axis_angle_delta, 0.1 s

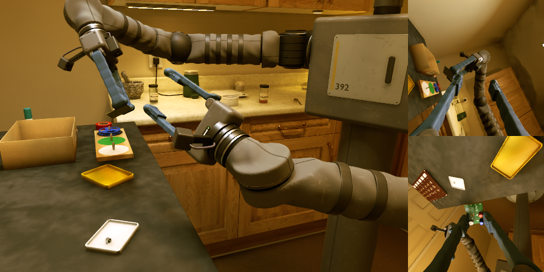R 601 -321 206, 0 62 -78, -67 -59 -46, 33. L 594 -177 245, 2 -94 35, -42 31 85, 62. Camera 940 292 345, -66 -69 -30, -72 69 1

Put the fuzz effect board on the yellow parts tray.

right position: 0.2 -3.7 -4.6; rotation: -0.82 -0.27 0.50 22.2; gripper: 2.6
left position: 0.0 1.4 -0.5; rotation: -0.42 -0.52 -0.75 0.1
